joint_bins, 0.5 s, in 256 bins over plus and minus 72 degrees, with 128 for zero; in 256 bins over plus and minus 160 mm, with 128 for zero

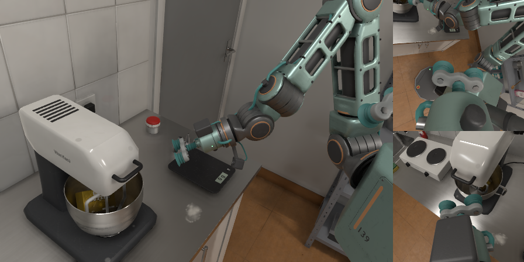R joints 169 18 12 139 22 31 -1, 530 -265 352, 89 -3 -46, -4 -100 -1, 40. L joints 144 26 106 95 57 -57 146, 315 -29 615, -7 -68 -73, -89 -29 35, 40. Torso joints 769. Camera 645 247 785, -24 -78 -57, -97 21 12

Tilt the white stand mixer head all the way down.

128 129 127 128 128 128 127 255 128 127 128 128 128 128 128 255 128
